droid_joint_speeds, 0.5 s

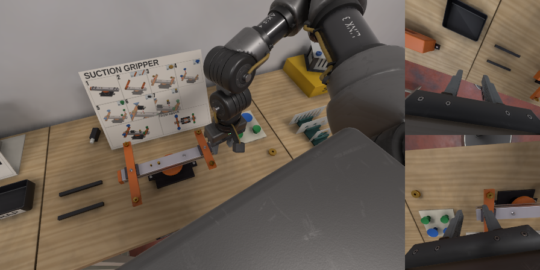R joints 100 36 -121 139 -67 -13 9, 354 -248 1002, 0 0 -100, 1 100 0, 44. L joints 118 52 -127 116 -69 9 -31, 461 381 1078, 0 -1 -100, -2 -100 1, 44. Torso joints 853. Base. Head -30 56. Camera 112 -34 1537, 48 -28 -83, -50 -86 0

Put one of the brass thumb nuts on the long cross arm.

[-0.20, 0.86, -0.10, -0.09, 0.02, -0.25, -1.88, 0.60, 0.00, 0.01, 0.00, 0.00, 0.00, 0.00, -0.01, 0.60, 0.000, 0.000, 0.000, 0.000, 0.00, 0.00]
